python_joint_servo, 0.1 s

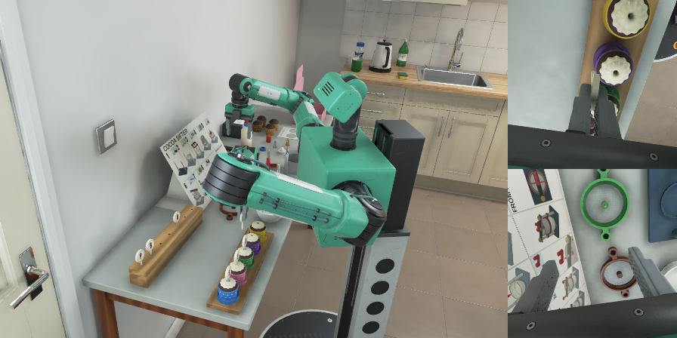R joints 93 98 -65 130 -72 112 -31, 328 -468 243, 1 0 -100, -92 40 -1, 77. L joints 118 15 -104 126 109 -71 -9, 355 -6 151, 0 1 -100, -92 40 0, 5. Torso joints 591. Camera 483 1141 930, -12 -88 -47, -99 12 4
right.servo_j([1.630, 1.702, -1.126, 2.261, -1.250, 1.948, -0.541])
right.gripper.move(0.077)
left.servo_j([2.060, 0.269, -1.813, 2.201, 1.906, -1.235, -0.166])
left.gripper.move(0.005)
torso.move(0.591)

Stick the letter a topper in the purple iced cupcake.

right.servo_j([1.630, 1.703, -1.126, 2.262, -1.250, 1.948, -0.542])
left.servo_j([2.075, 0.266, -1.808, 2.257, 1.904, -1.235, -0.111])
left.gripper.move(0.000)
